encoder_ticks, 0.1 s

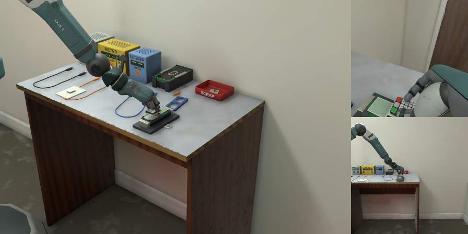R joints -30 51 94 -13 47, 642 371 873, 7 54 -84, 99 -11 1, 8, tips 15 31 124, 16 62 125, 7 44 64. Torso joints 636. Base. Camera 1404 -717 1538, -46 75 -47, 85 53 0
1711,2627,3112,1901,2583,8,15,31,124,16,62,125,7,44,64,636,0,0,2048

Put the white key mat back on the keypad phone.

1709,2627,3121,1897,2585,0,16,37,122,16,56,123,7,45,63,636,0,0,2048
